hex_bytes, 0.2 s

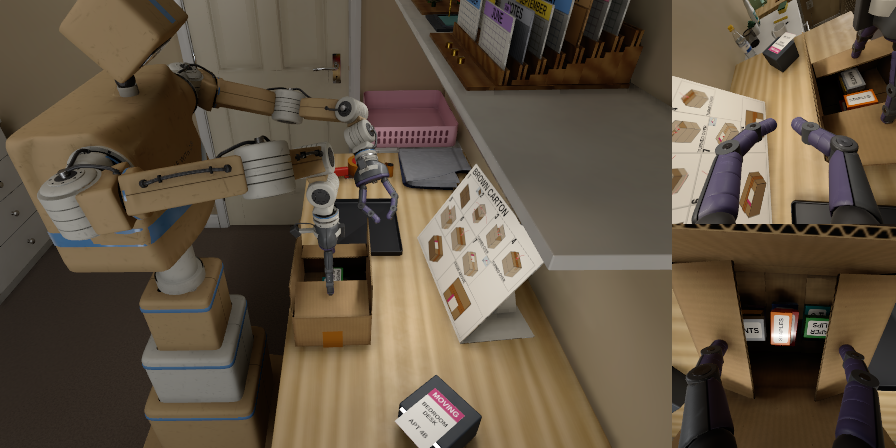R -26 728 796, 5 100 0, 2 0 100, 126, tips 0 -75 146, 0 74 147. L 108 638 892, 22 59 -77, -93 37 2, 16, tips 0 17 146, 0 -16 147. Base. Camera 872, -1 60 80, 100 2 0

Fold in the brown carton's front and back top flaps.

8048018BE8008008000008008008008008008007C883682E800800800DED800800800800800800800800800
